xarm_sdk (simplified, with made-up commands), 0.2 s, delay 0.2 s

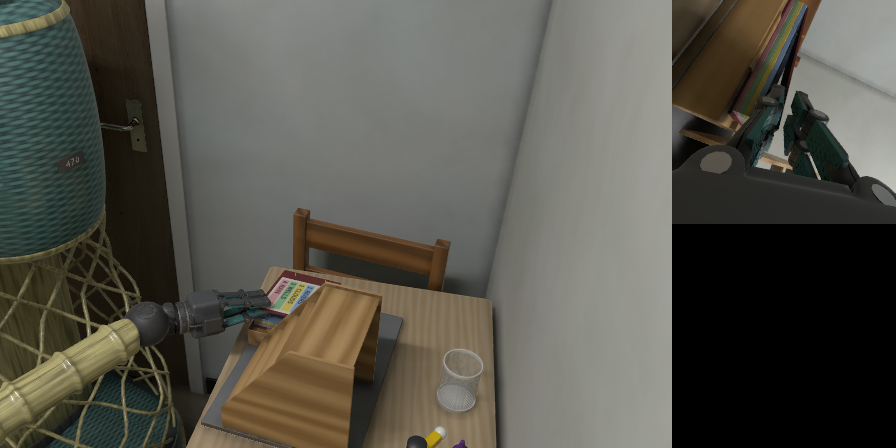R 536 124 106, 59 80 -9, -3 14 99, 12. Camera 1123 -711 974, -37 75 -55, 88 47 5
arm.set_servo_cartesian([536.1, 124.3, 106.5, 95.4, 6.3, 144.1])
arm.set_gripper_position(91)

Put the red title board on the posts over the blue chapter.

arm.set_servo_cartesian([509.0, 82.2, 113.9, 96.5, 6.2, 144.2])
